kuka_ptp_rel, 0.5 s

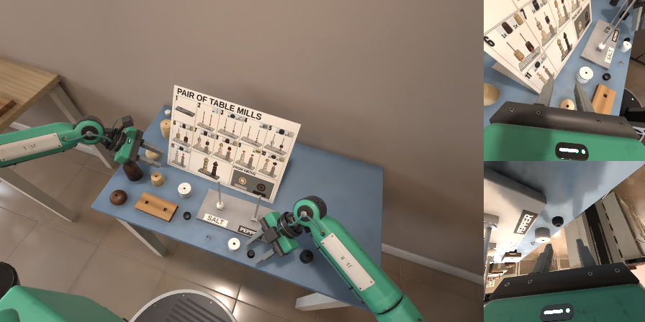R joints 63 42 -74 108 -66 87 -81, 422 -95 68, -56 41 -72, -60 -80 1, 46. L joints 60 82 -70 116 -67 43 -44, 527 313 118, 34 -66 -67, -89 -45 0, 40. Torso joints 579. Base. Camera 242 -109 806, 50 21 -84, 45 -89 4

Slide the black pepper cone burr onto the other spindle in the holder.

R: PTP_REL {A1 -0.41, A2 -0.42, A3 -0.01, A4 -0.30, A5 0.11, A6 -0.55, A7 0.23}
L: PTP_REL {A1 -0.42, A2 2.06, A3 1.14, A4 -2.32, A5 4.00, A6 1.56, A7 -3.98}
